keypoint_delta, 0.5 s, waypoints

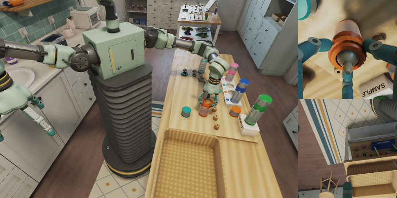R -368 387 304, 0 100 0, 79 0 61, 142, tips 0 -82 147, 71 41 147, -71 41 147. L 349 658 681, 0 100 0, 40 0 92, 51, tips 0 33 146, 29 -17 146, -30 -17 146. Base. Camera 780, 0 68 73, 100 0 0

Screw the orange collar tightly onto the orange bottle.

R501500500500500499500500500 L501503500515499469481500531t500480493i477515490m525516488 B500500500
